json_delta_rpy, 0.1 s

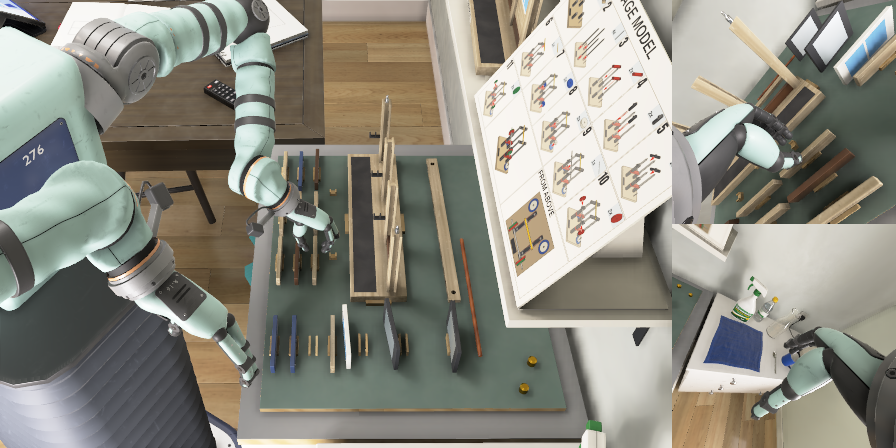R 430 -54 454, 0 0 -100, 100 0 0, 81, tips 13 -10 103, 18 89 104, 3 90 105. L 271 378 69, 1 1 -100, -85 -52 -2, 22, tips 13 -22 105, 17 -56 106, 4 -57 106. Base. Camera 746 -316 1106, -34 56 -76, 85 53 0

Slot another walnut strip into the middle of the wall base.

{"left": {"position": {"x": -11.8, "y": -4.4, "z": -4.2}}}
